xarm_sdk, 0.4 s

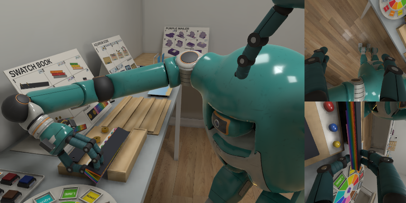R 522 -116 55, -55 56 -62, -43 44 79, 18, tips 0 -17 144, 12 18 146, -12 18 146. L 375 250 346, 0 0 -100, 0 -100 0, 126, tips 0 75 145, 12 -74 147, -12 -74 147. Base. Camera 687 393 431, -52 -77 -36, -83 56 0
right.set_servo_cartesian([522.2, -116.3, 55.3, 128.0, -0.1, -135.6])
right.set_gripper_position(123)
right.move_thumb(0.0, -17.1, 144.2)
right.move_index(11.5, 18.1, 146.0)
right.move_middle(-11.5, 18.5, 146.2)
left.set_servo_cartesian([375.3, 249.9, 345.7, 179.9, -0.2, 0.0])
left.set_gripper_position(850)
left.move_thumb(0.0, 75.1, 145.4)
left.move_index(11.5, -74.1, 146.5)
left.move_middle(-11.5, -74.1, 146.5)
base.move(0.0, 0.0, 0.0)

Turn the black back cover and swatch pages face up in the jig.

right.set_servo_cartesian([519.7, -114.5, 78.6, 133.8, 0.0, -135.6])
right.set_gripper_position(24)
right.move_thumb(0.0, 9.1, 130.4)
right.move_index(11.5, -3.9, 136.1)
right.move_middle(-11.5, -5.5, 135.3)
left.set_servo_cartesian([375.3, 249.9, 345.7, 180.0, -0.1, 0.0])
base.move(0.1, 0.1, 0.0)
